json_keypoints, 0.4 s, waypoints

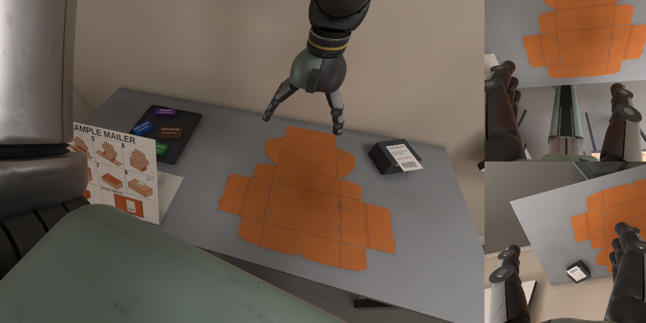R 382 -368 378, 0 0 -100, 0 100 0, 126, tips 0 -75 145, 23 74 147, 0 74 147, -23 74 147. L 482 48 377, 0 0 -100, 0 -100 0, 126, tips 0 76 145, 23 -74 147, 0 -74 147, -23 -74 147. Base. Head 24 54. Camera 120 30 690, 53 24 -81, 41 -91 0
{"right": {"points": [381.9, -368.0, 498.0, 381.8, -441.0, 377.9, 381.7, -294.9, 378.1], "thumb": [0.0, -75.3, 145.1], "index": [23.0, 73.6, 146.7], "middle": [0.0, 73.6, 146.7], "ring": [-23.0, 73.6, 146.7]}, "left": {"points": [482.7, 48.3, 497.4, 482.4, -24.8, 377.4, 482.6, 121.3, 377.4], "thumb": [0.0, 75.7, 144.9], "index": [23.0, -74.0, 146.6], "middle": [0.0, -74.0, 146.6], "ring": [-23.0, -74.0, 146.6]}, "base": [0.0, 0.0, 0.000], "head": [0.420, 0.949]}

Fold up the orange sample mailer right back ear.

{"right": {"points": [382.0, -370.0, 497.4, 381.9, -442.9, 377.3, 381.9, -296.8, 377.5]}, "left": {"points": [482.8, 46.3, 497.3, 482.6, -26.6, 377.2, 482.7, 119.5, 377.3]}, "base": [-61.1, -98.1, 0.081], "head": [0.418, 0.950]}
